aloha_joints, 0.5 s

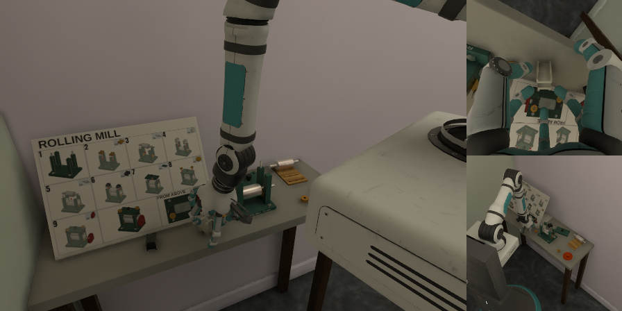R joints -8 60 115 -5 -19 -34, 558 77 853, 40 8 -91, 62 72 33, 72, tips 0 -42 147, 76 -25 147, 16 21 147, -37 51 147, -25 -8 147. Torso joints 870. Base. Camera 45 405 1364, 68 -57 -46, -64 -77 0
[-0.139, 1.040, 2.009, -0.080, -0.326, -0.597, 0.45, 0.000, -0.042, 0.147, 0.076, -0.025, 0.147, 0.016, 0.021, 0.147, -0.037, 0.051, 0.147, -0.025, -0.008, 0.147, 0.870, 0.000, 0.000, 0.000]

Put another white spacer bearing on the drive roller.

[-0.140, 1.100, 1.971, -0.074, -0.349, -0.603, 0.46, 0.000, -0.043, 0.147, 0.076, -0.025, 0.147, 0.016, 0.022, 0.147, -0.037, 0.051, 0.147, -0.025, -0.009, 0.147, 0.870, 0.000, 0.000, 0.000]
